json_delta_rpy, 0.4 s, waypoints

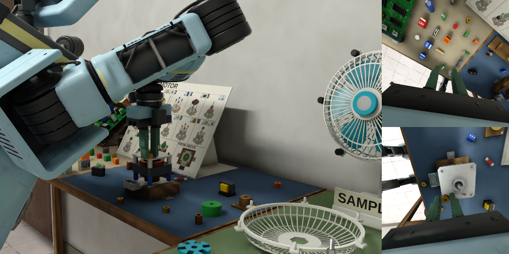R 400 -92 119, 0 0 -100, 99 11 0, 22. L 403 332 171, 0 0 -100, 35 -94 0, 29. Base. Camera -249 -971 371, 66 73 -17, 75 -66 1

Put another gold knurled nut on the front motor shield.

{"right": {"position": {"x": -1.6, "y": 0.5, "z": 67.1}, "rotation": {"roll": 0.0, "pitch": -0.1, "yaw": 4.3}}, "base": {"forward": 0.1, "left": 0.0, "turn_left": 0.0}}
